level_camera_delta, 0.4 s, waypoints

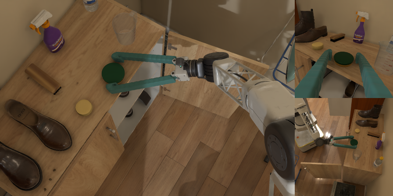R -142 1195 544, -93 36 12, 12 0 99, 110. Camera 2045, -1 94 34, 100 1 0

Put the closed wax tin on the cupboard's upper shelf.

R500500500500500500474
